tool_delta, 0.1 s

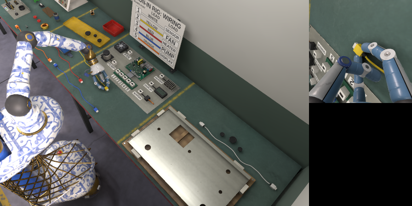R -311 1276 981, 39 72 -57, -41 69 60, 23, tips 0 28 103, 15 2 148, -15 2 148. Base. Camera 2118, 0 83 56, 100 0 0

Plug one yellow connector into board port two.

R500500500500500500485t500500500i485498493m516497493 B500500500
